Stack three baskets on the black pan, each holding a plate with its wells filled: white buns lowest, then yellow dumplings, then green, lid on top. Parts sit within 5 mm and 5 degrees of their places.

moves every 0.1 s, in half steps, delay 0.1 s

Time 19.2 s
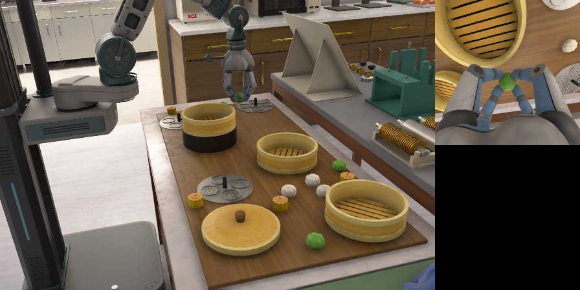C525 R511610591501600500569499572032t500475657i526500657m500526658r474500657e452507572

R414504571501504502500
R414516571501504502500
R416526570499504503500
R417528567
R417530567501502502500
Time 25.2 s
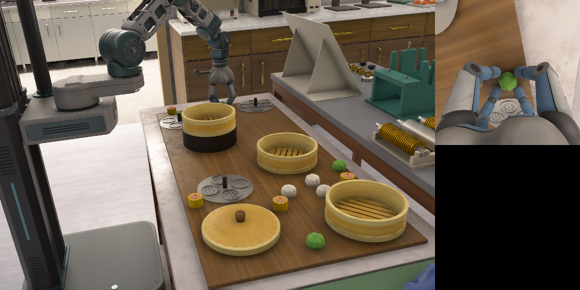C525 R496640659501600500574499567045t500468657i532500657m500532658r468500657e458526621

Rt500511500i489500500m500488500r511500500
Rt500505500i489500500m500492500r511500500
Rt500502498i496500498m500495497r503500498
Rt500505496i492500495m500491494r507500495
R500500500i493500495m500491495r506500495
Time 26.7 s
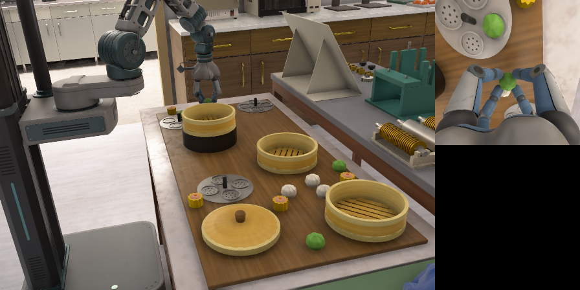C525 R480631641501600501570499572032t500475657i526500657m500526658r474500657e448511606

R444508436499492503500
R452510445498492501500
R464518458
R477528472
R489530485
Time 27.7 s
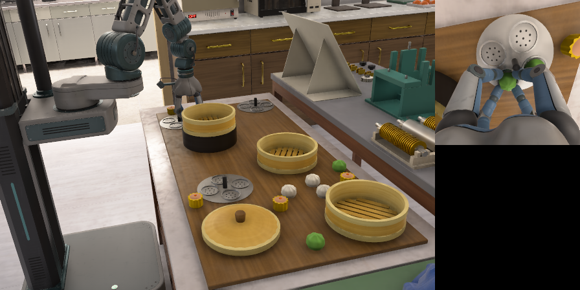C525 R465639623500600500565500576032t500475657i526500657m500526658r474500657e445508600

hold
Rt500502499i496500498m500496498r503500499
Rt500501500i499500500m500501500r499500500
Rt500498500i502500500m500502500r498500500
Rt500497500i503500500m500503500r497500500
hold
Rm500501500r499500500
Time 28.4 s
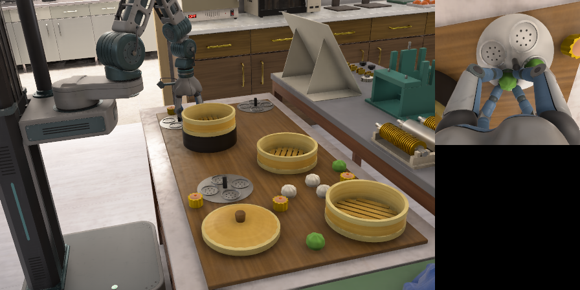C525 R465639623501600500564500577037t500473657i528500657m500528658r472500657e445508600

R500488500t500499500m500501500
R500468500t500499500
R507454505
R523450512
R547460526
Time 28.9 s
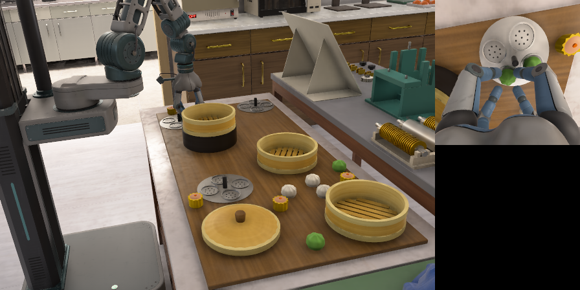C525 R465633624501600500564499577040t500471657i530500657m500530658r471500657e442505596

R569480539498502501500r499500501
R584494548
R589500550500502500500
R591500549
R591500549502502499500
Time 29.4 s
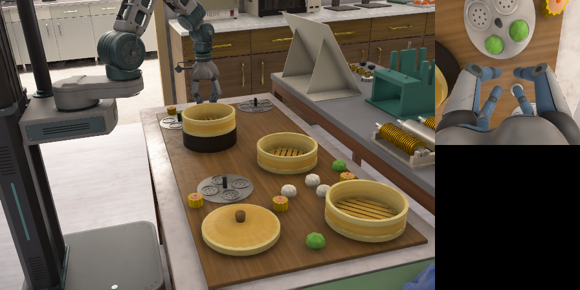C525 R483628634500600499565501576040t500471657i530500657m500530658r470500658e448509600

R592500550
R590498551
R589498550501502497500
R591498549
R591500549501502497500
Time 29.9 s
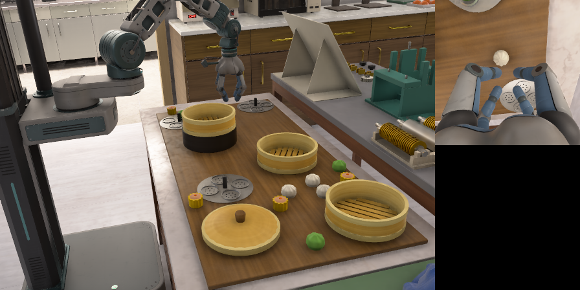C525 R507627647499600500566501575040t500471657i530500657m500530658r470500658e461521610

R589502550502502499500
R577506545502502499500
R561516534
R538516522
R518510510
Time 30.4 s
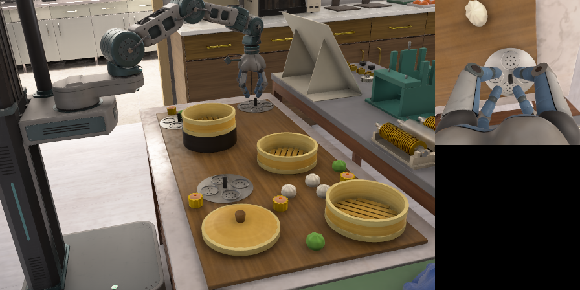C525 R528629658499600500567501574040t500471657i530500657m500530658r470500658e471542620

hold
hold
hold
R500510500t500504500i496500500m500494500r506500500
R500522500499500498500
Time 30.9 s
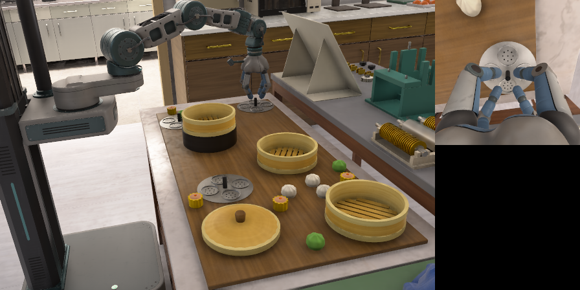C525 R530631659500600500567500574040t500471657i530500657m500530658r470500658e472546621

R500528500t500504500i496500500r506500499
R499526503t500504500i496500500m500497499r504500499
R501516502t500503499i496500499m500495498r505500498
R500506500t500502500i497500500m500499500r501500500
Rt500502500i496500499m500495499r504500499
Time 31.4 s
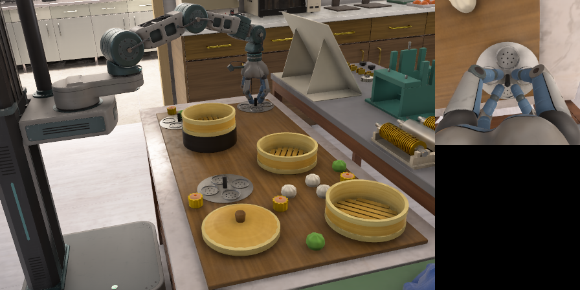C525 R530637660500600500567500574028t500477657i524500657m500523657r477500657e472549622

Rt500499501i501500501m500501501r498500501
Rt500502499i496500499m500496499r504500499
Rt500504500i497500501m500497501r503500501
hold
Rt500503501i497500501m500497501r503500501
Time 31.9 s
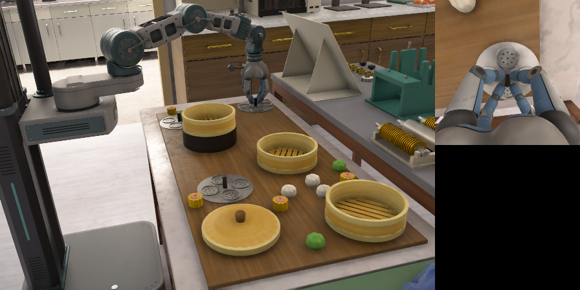C525 R530636659501600500567500574020t500480657i520500657m500519657r481500657e472548622

Rt500504500i495500500m500495500r504500500
Rt500505500i495500500m500495500r505500500
Rt500505500i495500500m500495500r505500500
Rt500505500i495500500m500495500r505500500
Rt500501499i498500499m500498499r501500499
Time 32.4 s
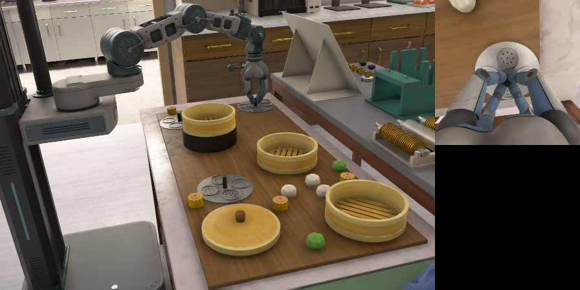C525 R530636659501600500567500574010t500486658i515500658m500514658r486500658e472548622

Rt500504497i493500496m500492495r507500496
Rt500508495i487500492m500486492r512500493
Rt500510495i485500491m500484491r515500492
hold
R500492500
R500478500
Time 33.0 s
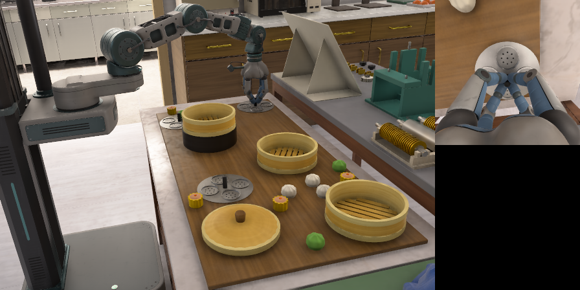C525 R530637659500600500567500574007t500486657i513500657m500513657r487500657e472549622

R500464488
R502452468
R506460439
R511480408
R513498391
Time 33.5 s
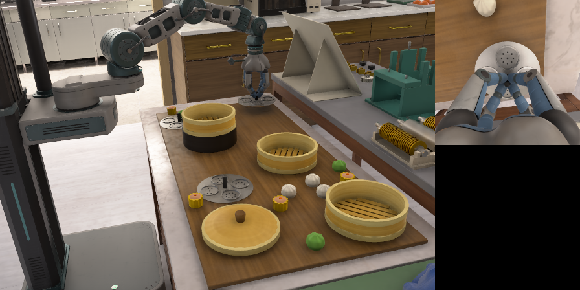C525 R531628650501600500567500574007t500486657i513500657m500513657r487500657e472540617

R511504385
R510504386e508474423
R511502385
R513502384
R512504386
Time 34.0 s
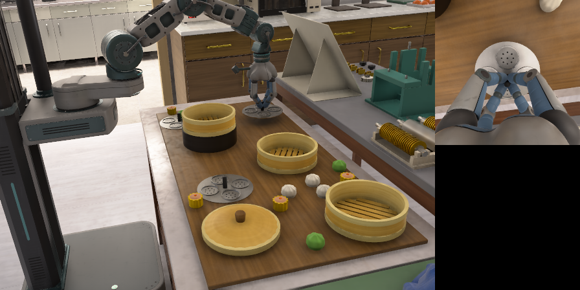C525 R534629620501600500567499574007t500486657i513500657m500513657r487500657e474531598

R511504387
R512502386
R511502392
R509504404
R507510422
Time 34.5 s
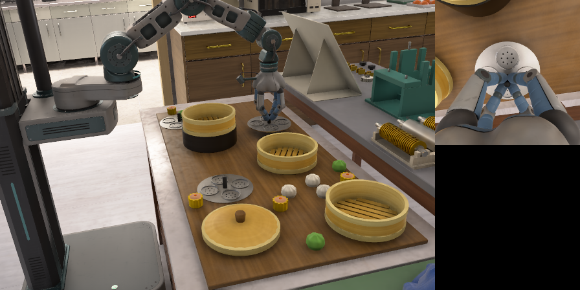C525 R537630591501600500567500574007t500486657i513500657m500513657r487500657e476528580

R506520439
R504528463
R502528483
R501520497
R500510500
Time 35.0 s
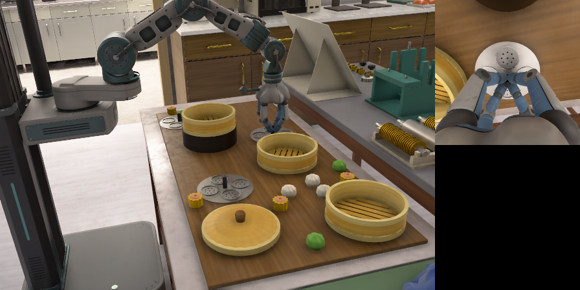C525 R538636579500600500567500574007t500486657i513500657m500513657r487500657e478531572

hold
R500498500
hold
Rt500507497i490500495m500489494r511500494
R500500500t500502499i496500498m500496498r504500498
Rt500499500i501500500m500501500r499500500
Rt500497500i503500500m500503500r497500500
Rt500495500i505500500m500505500r495500500
Rt500493500i507500500m500508500r493500500
Rt500495500i505500500m500506500r495500500
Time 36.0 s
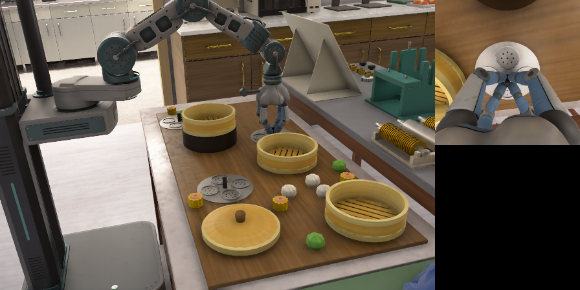C525 R538637579501600500567500574013t500483657i516500657m500516657r484500657e478532572

Rt500498500
R500496500m500501500
R500478500
R498458501
R489450513
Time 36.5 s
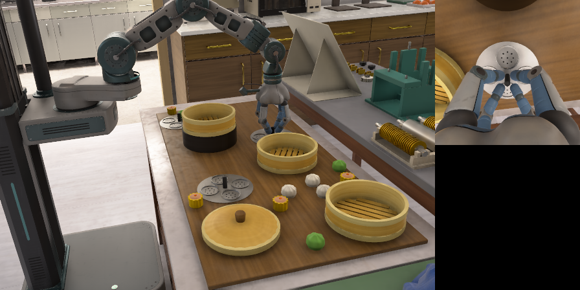C525 R538635579501600500567500574023t500479657i521500657m500521658r479500657e478531572

R479452531
R462472557
R448492574
R444504582
R443506584
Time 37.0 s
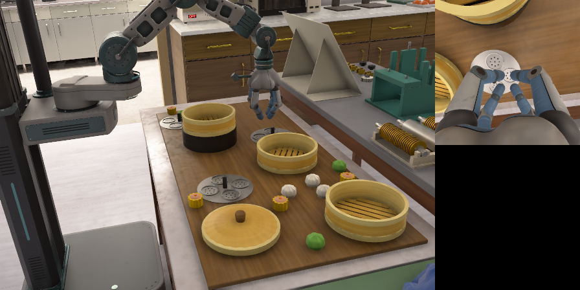C525 R531626590501600500567499574023t500479657i521500657m500521658r479500657e471522578

R441506585501500502500
R441506585
R441506585
R441506585
R441506585
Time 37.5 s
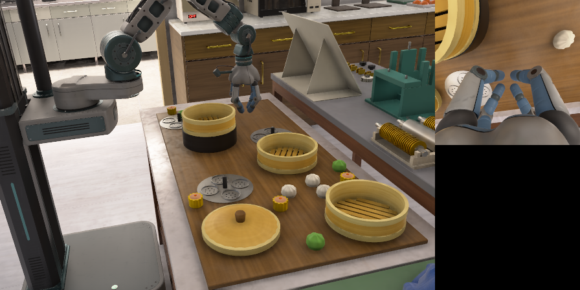C525 R516628613500600500567500574023t500479657i521500657m500521658r479500657e464517590

R443506584
R444506582
R444506579e477500544
R457512565e483506535
R469518546
